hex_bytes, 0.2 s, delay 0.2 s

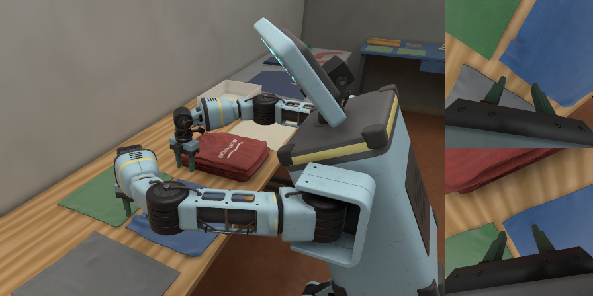R -143 725 1190, 1 100 0, 82 -1 -58, 53. L -269 725 903, 0 100 0, 100 0 -9, 53. Base. Camera 813, 0 47 88, 100 0 0

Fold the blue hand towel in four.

7D37C48A97FC80176A83D8357898AA8057EA9AA83E800800800
